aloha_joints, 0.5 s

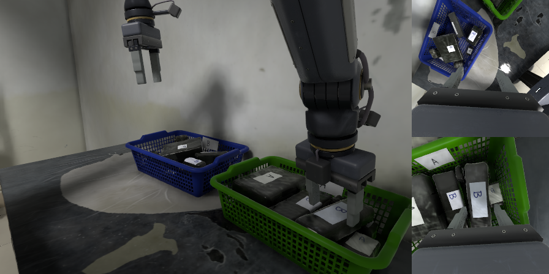R joints 9 56 -1 72 -32 37 24, 637 -300 100, 25 -6 -97, -23 -97 0, 64. L joints -7 32 10 83 -22 67 -32, 525 128 311, 6 -10 -99, -83 -56 0, 78. Torso joints 520. Camera 210 -426 337, 65 71 -28, 74 -67 1
[-0.129, 0.560, 0.170, 1.454, -0.384, 1.164, -0.551, 0.71, 0.163, 0.980, -0.020, 1.250, -0.563, 0.653, 0.419, 0.58, 0.520]

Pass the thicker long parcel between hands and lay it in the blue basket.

[-0.130, 0.559, 0.170, 1.455, -0.384, 1.165, -0.551, 0.71, 0.177, 1.047, -0.025, 1.200, -0.563, 0.631, 0.414, 0.43, 0.520]
